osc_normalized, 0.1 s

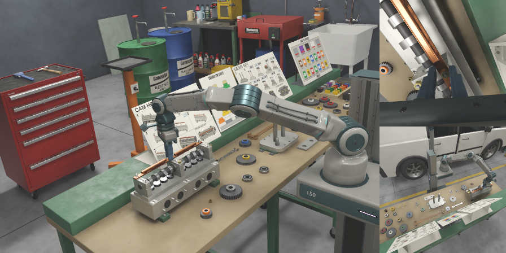R 374 -585 184, 0 0 -100, -41 -91 0, 20. Base. Camera 1280 483 906, -64 -66 -40, -69 72 -9

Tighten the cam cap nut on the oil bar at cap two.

[0.000, 0.000, 0.000, 0.000, 0.000, 0.299, 0.64, 0.000, 0.000, 0.000]
